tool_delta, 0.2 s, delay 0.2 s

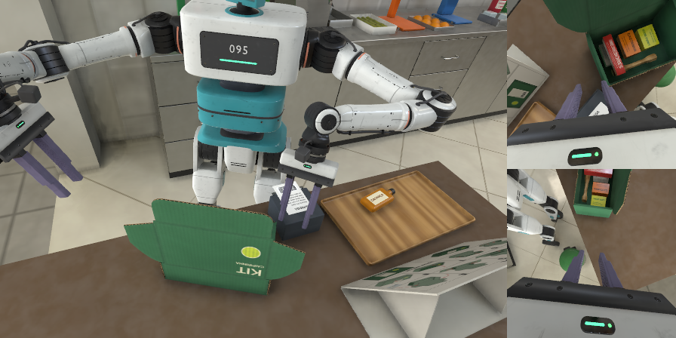R -365 476 456, 36 93 -1, -15 5 -99, 37. L 138 585 475, -12 94 -32, -93 0 36, 49. Base. Camera 1502, 4 67 74, 100 -6 0

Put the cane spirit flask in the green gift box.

R500500500500500500500 L427406476491500523509 B500500500
